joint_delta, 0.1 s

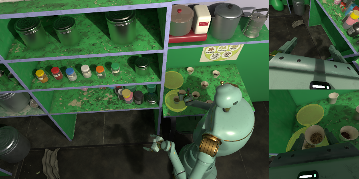R joints -7 9 -18 117 -15 -104 -78, 379 -322 138, 49 -67 -56, -81 -58 -1, 69. L joints -5 42 -23 126 15 -67 -113, 435 273 173, 82 0 -57, 0 -100 0, 110. Torso joints 509. Base. Camera 146 817 1800, 32 -48 -82, -87 -49 -6

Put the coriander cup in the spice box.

R506492489492493500503496 B500500500
